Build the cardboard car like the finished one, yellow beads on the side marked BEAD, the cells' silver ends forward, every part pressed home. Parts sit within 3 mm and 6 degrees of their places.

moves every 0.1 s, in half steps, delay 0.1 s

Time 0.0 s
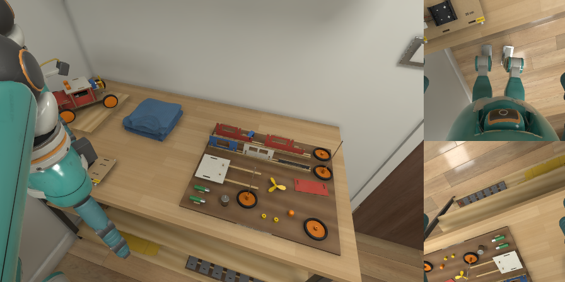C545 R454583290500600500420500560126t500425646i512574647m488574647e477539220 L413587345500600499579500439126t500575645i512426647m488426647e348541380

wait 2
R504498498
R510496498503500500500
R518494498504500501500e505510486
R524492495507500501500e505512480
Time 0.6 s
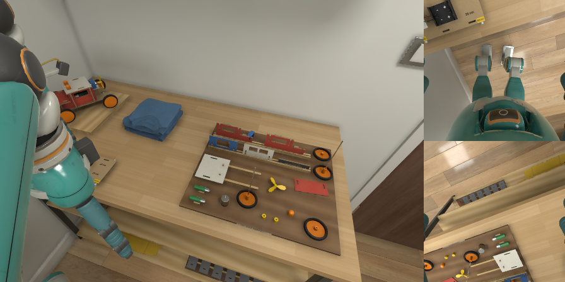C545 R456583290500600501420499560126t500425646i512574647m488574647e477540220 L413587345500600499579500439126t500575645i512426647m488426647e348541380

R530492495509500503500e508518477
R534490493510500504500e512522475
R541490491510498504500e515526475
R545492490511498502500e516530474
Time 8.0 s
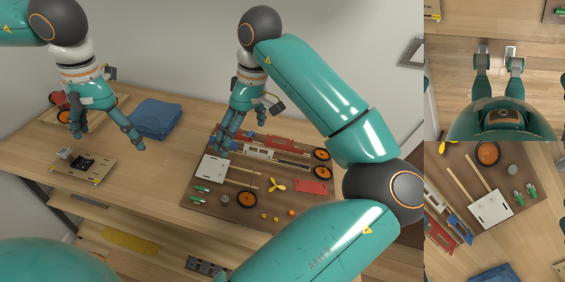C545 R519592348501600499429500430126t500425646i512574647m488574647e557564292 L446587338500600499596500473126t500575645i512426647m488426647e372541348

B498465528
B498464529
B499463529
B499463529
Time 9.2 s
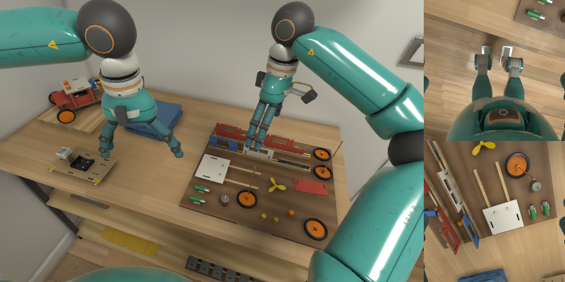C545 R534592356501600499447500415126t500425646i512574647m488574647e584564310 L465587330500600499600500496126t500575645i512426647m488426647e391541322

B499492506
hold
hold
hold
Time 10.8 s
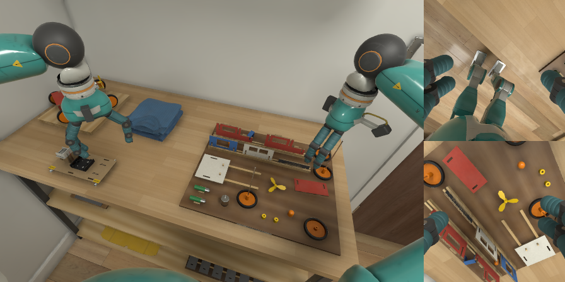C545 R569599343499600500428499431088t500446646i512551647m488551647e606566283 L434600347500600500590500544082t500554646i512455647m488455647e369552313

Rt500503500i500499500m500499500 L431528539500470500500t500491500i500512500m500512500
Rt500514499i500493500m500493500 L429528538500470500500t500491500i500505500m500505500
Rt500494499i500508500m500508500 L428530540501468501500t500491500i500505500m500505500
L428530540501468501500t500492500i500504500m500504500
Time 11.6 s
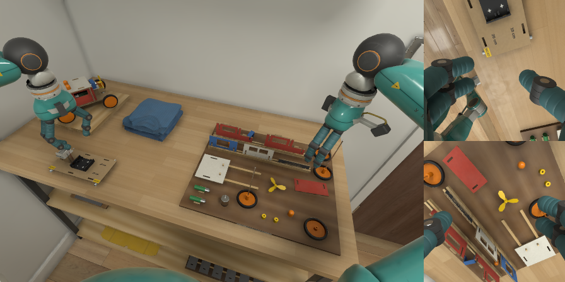C545 R568599343499600500428499431083t500449646i512549647m488549647e606566283 L402614364500600499560500580035t500528644i512476645m488476645e357562305

L428530540501470501500t500505502i500493502m500493502
L429526541500470500500t500504501
L429530541500470500500
L434528539501472501500
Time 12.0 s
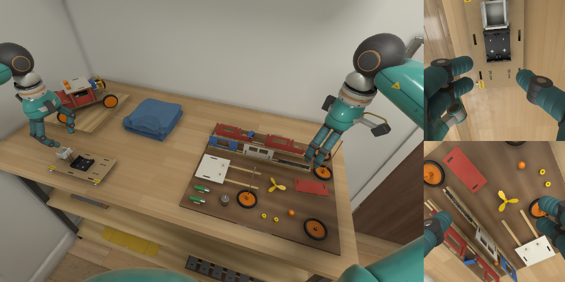C545 R568599343499600500428499431084t500449646i512550647m488550647e606566283 L386620373500600499540501592043t500531645i512471647m488471647e355564304

L458518524501482501500
L486506506
hold
hold
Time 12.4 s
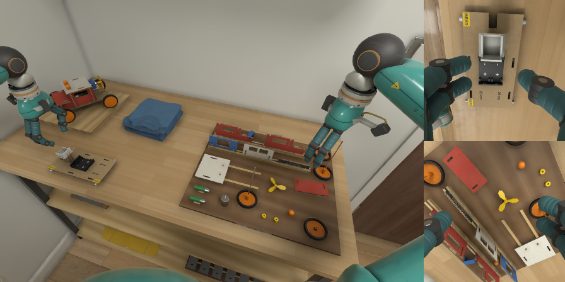C545 R568599343499600500428499431084t500449646i512550647m488550647e606566283 L379623376500600499530501595045t500532645i512470647m488470647e355566306

L496530499t500499500
L490562499500498500500
L490572499
L493560499
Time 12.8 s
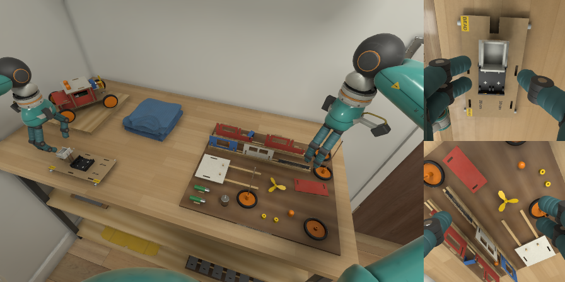C545 R568599343499600500428499431084t500449646i512550647m488550647e606566283 L378632376500600499529501596044t500531645i512470647m488470647e354568305

L496546499
L499532499
L500516500
hold
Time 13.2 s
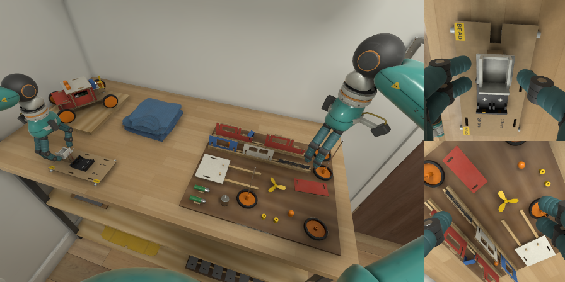C545 R568599343499600500428499431084t500449646i512550647m488550647e606566283 L377641376500600500529501596044t500531645i512470647m488470647e353571306

hold
Lt500496500i500505499m500505499
Lt500490500i500506499m500506499
Lt500495500
Lt500495500i500505500m500505500
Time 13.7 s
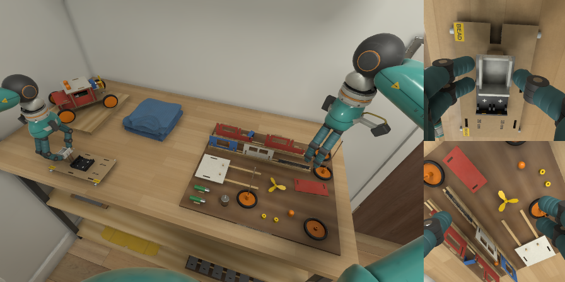C545 R568599343499600500428499431084t500449646i512550647m488550647e606566283 L377641376500600500529500596034t500525645i512474646m488474646e353571306

Lt500496500i500504500m500504500
Lt500497500i500504500m500504500
Lt500496498
Lt500486495i500510497m500510497
Lt500476490i500517494m500517494
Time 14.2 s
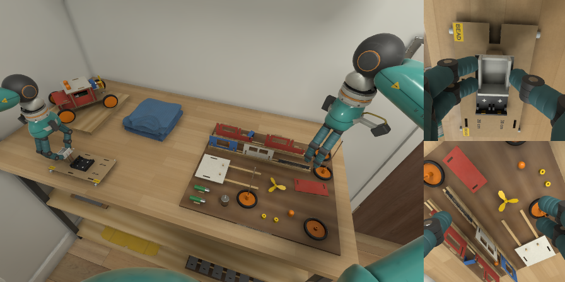C545 R568599343499600500428499431084t500449646i512550647m488550647e606566283 L377641376500600500529500596028t500523646i512477647m488477647e353571306

Lt500475489i500519493m500519493
Lt500475488i500521492m500521492
Lt500476489
Li500520493m500520493
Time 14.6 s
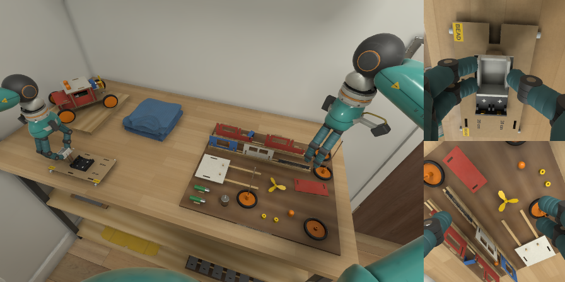C545 R568599343499600500428499431084t500449646i512550647m488550647e606566283 L377641376500600500529500596025t500520645i512478646m488478646e353571306

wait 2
R480522498500478508500 L503466500499498501500e506482500
R459544497499456518500 L507432498497496500500
R452554496499448524500 L521422495497486497500
R449554496499448524500 L531436490494474497500
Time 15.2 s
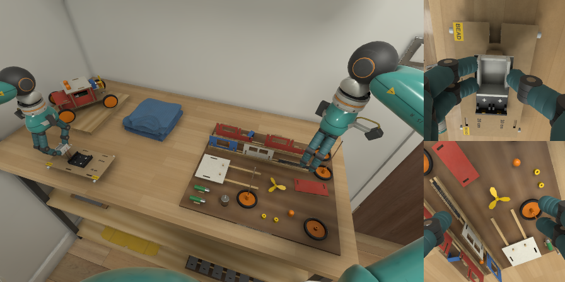C545 R564604343493600499440495420084t500449646i512550647m488550647e607567283 L377633376499600499528501596025t500520645i512478646m488478646e354568306

R449552496499448524500 L541444489493464496500
R449552496499448524500 L546450488491460495500
R450554498499448524500 L550450487488458495500
R450554498499448524500 L550450487488458495500
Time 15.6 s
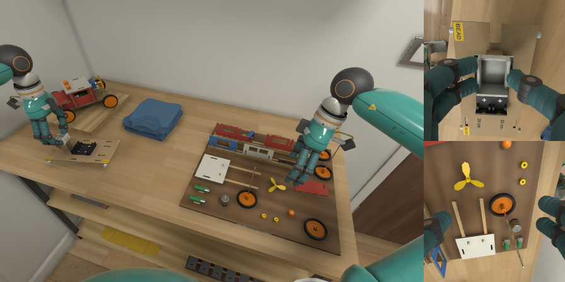C545 R552616342477597491477486404084t500449646i512550647m488550647e607570285 L386621374503600494504505600025t500520645i512478646m488478646e356565307

R450554498499448524500 L549452485491458495500
R448554498499448524500e486514539 L549454485491458495500
R448554498499448524500e482518546 L549452485491458495500e517476505
R448552498499448524500 L549452485490458496500e517474502
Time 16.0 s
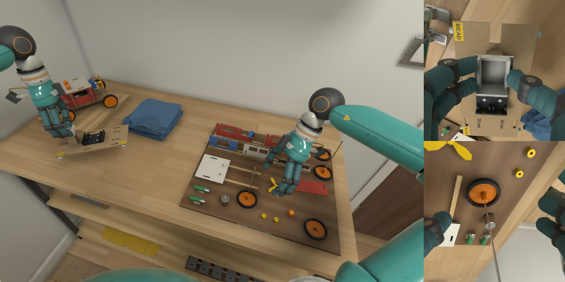C545 R541627341465591479519484403084t500449646i512550647m488550647e605574292 L397610370509599490473513595025t500520645i512478646m488478646e360561309

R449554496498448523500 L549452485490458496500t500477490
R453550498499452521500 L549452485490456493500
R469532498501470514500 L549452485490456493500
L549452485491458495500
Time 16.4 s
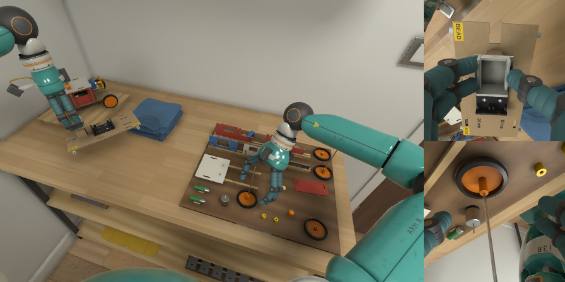C545 R530639339461584463556490418084t500449646i512550647m488550647e600580303 L408600367516598487444520581025t500520645i512478646m488478646e363556310

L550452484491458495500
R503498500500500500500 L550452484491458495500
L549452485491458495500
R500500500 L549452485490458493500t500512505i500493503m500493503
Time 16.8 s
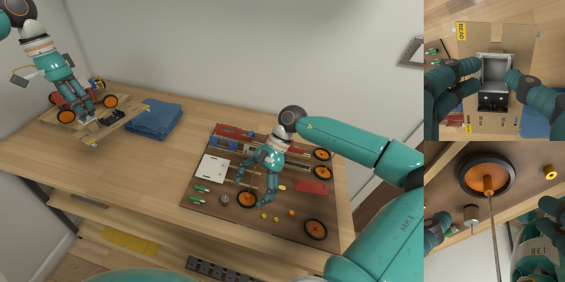C545 R529640339461583461560491420084t500449646i512550647m488550647e599581304 L419589364524596487423527558004t500509641i512487643m488487643e366552310

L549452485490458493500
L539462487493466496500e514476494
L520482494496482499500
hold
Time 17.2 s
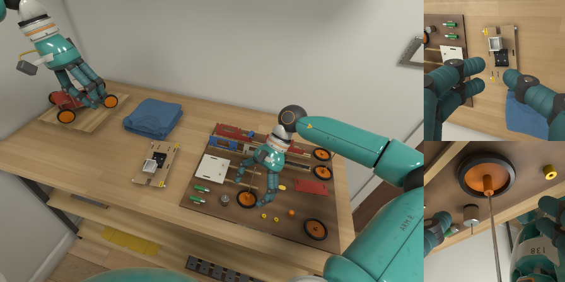C545 R529640339461583461560491420084t500449646i512550647m488550647e599582304 L429579361531594489411533531019t500519645i512482646m488482646e369547309

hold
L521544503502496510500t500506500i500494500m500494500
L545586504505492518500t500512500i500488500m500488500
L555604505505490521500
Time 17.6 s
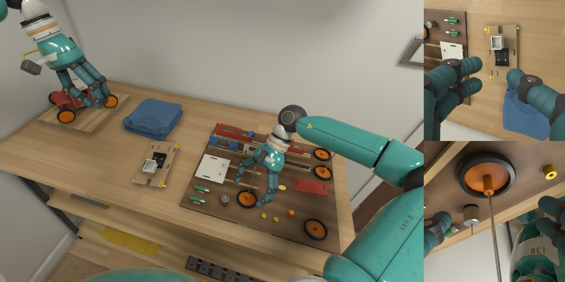C545 R529640339461584461560491420084t500449646i512550647m488550647e599582304 L431582361529595490409531528025t500522646i512479646m488479646e370547310

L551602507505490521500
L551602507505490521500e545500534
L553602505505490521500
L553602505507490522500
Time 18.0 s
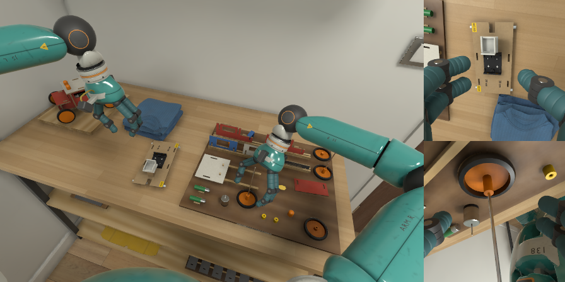C545 R529640339461584461560491420084t500449646i512550647m488550647e599582304 L443605363513599495403514522046t500532646i512469646m488469646e377548316

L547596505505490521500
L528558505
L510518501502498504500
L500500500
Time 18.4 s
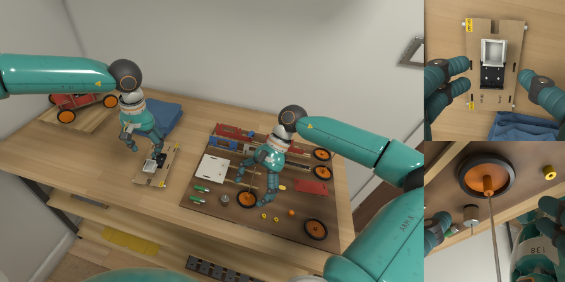C545 R529640339461583461560491420084t500449646i512550647m488550647e599582304 L452624363500600499401500516046t500532646i512469646m488469646e390550325

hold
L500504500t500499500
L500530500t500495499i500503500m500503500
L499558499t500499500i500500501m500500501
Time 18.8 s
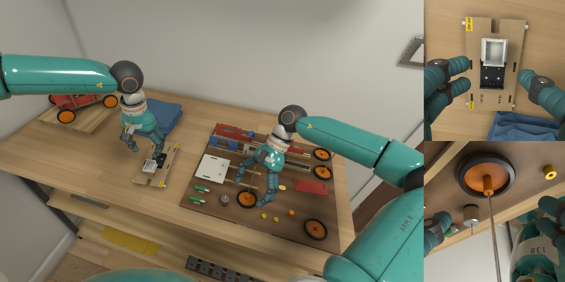C545 R529640339461583461560491420084t500449646i512550647m488550647e599582304 L452624363499600499401499516046t500532646i512469646m488469646e390550325

L500568497500502500500i500501500m500501500
L501560499
L500546500e503512508
L499530499
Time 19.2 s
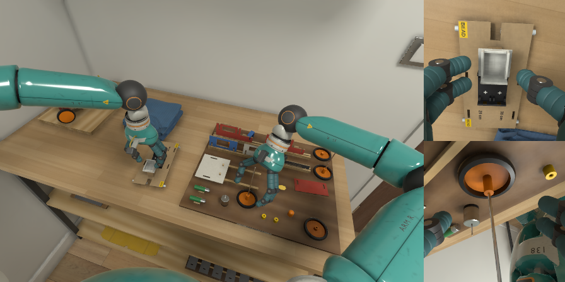C545 R529640339461583461560491420084t500449646i512550647m488550647e599582304 L452637363499600500401499517043t500531646i512470647m488470647e390555328

L500514500
hold
hold
Lt500496500i500504500m500504500
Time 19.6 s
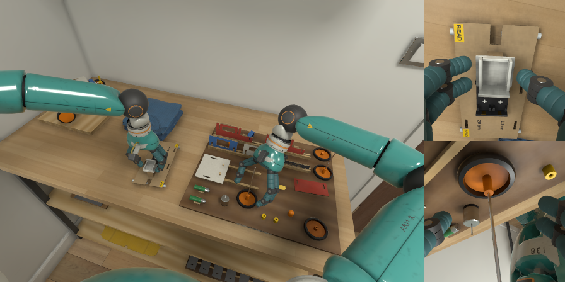C545 R529640339461583461560491420084t500449646i512550647m488550647e599582304 L452641363499600500401499517043t500531646i512470646m488470646e391556329

Lt500492500i500507500m500507500
Lt500493498i500505499m500505499
Lt500497500i500502500m500502500
Lt500496500i500504500m500504500
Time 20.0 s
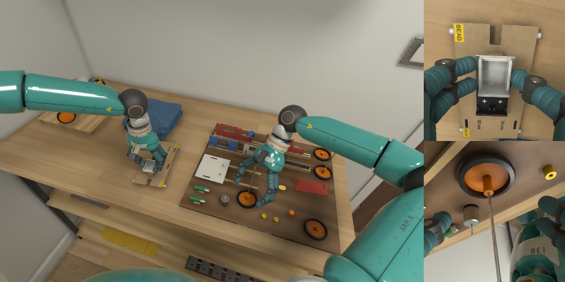C545 R529640339461583461560491420084t500449646i512550647m488550647e599582304 L452641363499600500401499517031t500524645i512476646m488476646e391556328

hold
Li500504500m500504500
Lt500492497i500506498m500506498
Lt500482493i500513496m500513496
Lt500474488i500519493m500519493
hold
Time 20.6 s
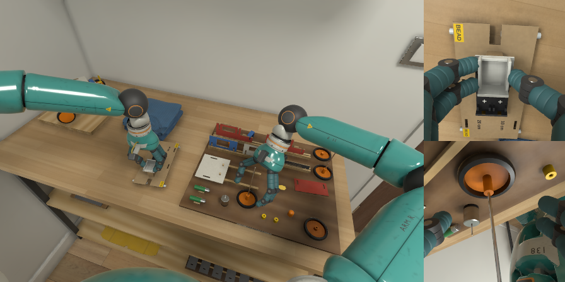C545 R529640339461583461560491420084t500449646i512550647m488550647e599582304 L452641363499600500401499517025t500521645i512478646m488478646e391556328

Lt500475489i500520493m500520493
hold
Lt500476489
hold
R500504500t500503500i500497500m500497500
R497528503t500505500
R496552504500498500500t500503500
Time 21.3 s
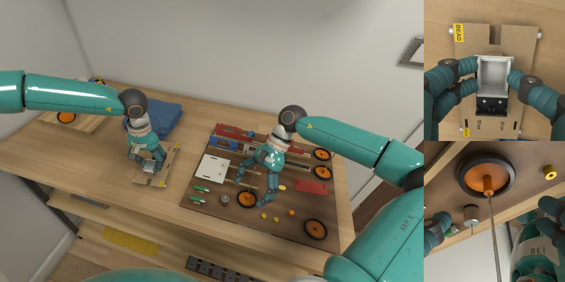C545 R529640339461583461560491420083t500449646i512549647m488549647e599582304 L452641363499600500401499517025t500520644i512478646m488478646e391556328

R499548504t500504500i500497500m500497500
R500532503t500499500i500499500m500499500
R500516500t500503500i500496500m500496500
Rt500499500i500501500m500501500
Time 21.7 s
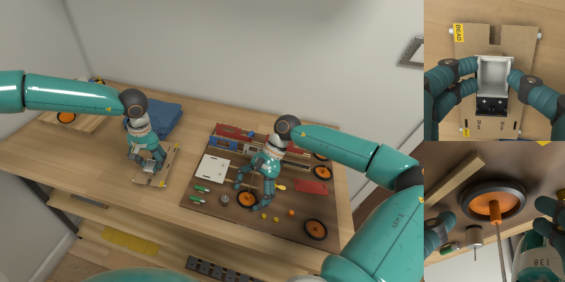C545 R528649340461583461561491421076t500454646i512546647m488546647e598586306 L452641363499600500401499517025t500520644i512478646m488478646e391556328

Ri500501500m500501500
Rt500503500i500496500m500496500
Rt500505500i500490500m500490500
Ri500495500m500495500
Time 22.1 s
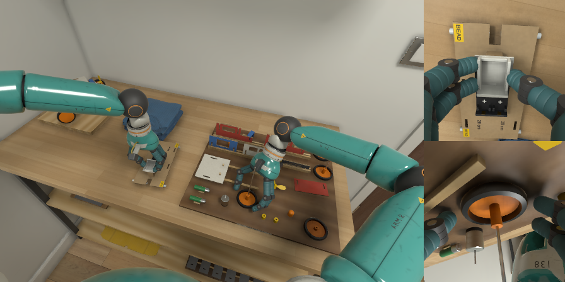C545 R528650340461583461561492421073t500454645i512544647m488544647e598586306 L452641363499600500401499517025t500520644i512478646m488478646e391556328

Rt500505500i500495500m500495500
Rt500505500i500496500m500496500
Rt500505500
Rt500505500
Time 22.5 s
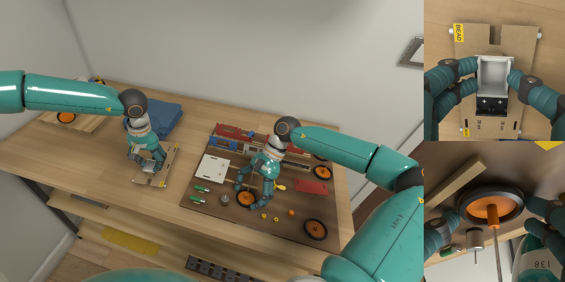C545 R528650340461583461561492421062t500458645i512537647m488536647e598586306 L452641363499600500401499517025t500520644i512478646m488478646e391556328

Rt500503500m500498500
Rt500508499i500493499m500495499
Rt500513498i500489498m500491498
Rt500513498
Rt500514498i500486498m500492499
Rt500512499i500487499m500496500
